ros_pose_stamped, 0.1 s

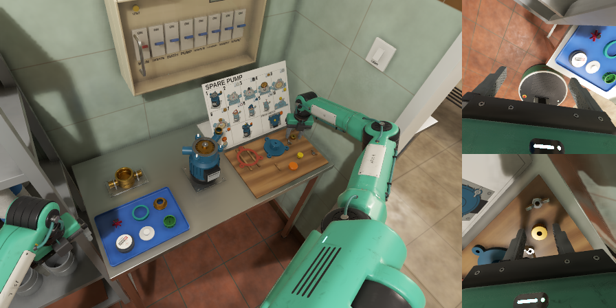R 440 -807 23, 1 0 -100, -77 -64 0, 47. L 608 155 205, 0 0 -100, 0 -100 0, 110. Base. Camera 155 158 996, 34 -54 -77, -78 -62 9
right_pose: {position: {x: 0.4402, y: -0.8069, z: 0.0225}, orientation: {x: -0.905, y: 0.425, z: -0.004, w: 0.000}}
right_gripper: {position: 0.0473}
left_pose: {position: {x: 0.6081, y: 0.1554, z: 0.2051}, orientation: {x: -1.000, y: 0.000, z: 0.001, w: 0.001}}
left_gripper: {position: 0.1100}
base: {forward: 0.0000, left: 0.0000, turn_left: 0.000}

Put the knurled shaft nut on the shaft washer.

right_pose: {position: {x: 0.4398, y: -0.8075, z: 0.0229}, orientation: {x: -0.905, y: 0.425, z: -0.004, w: 0.000}}
right_gripper: {position: 0.0073}
left_pose: {position: {x: 0.6084, y: 0.1553, z: 0.2050}, orientation: {x: -1.000, y: 0.000, z: 0.001, w: 0.001}}
base: {forward: 0.0000, left: 0.0001, turn_left: 0.000}
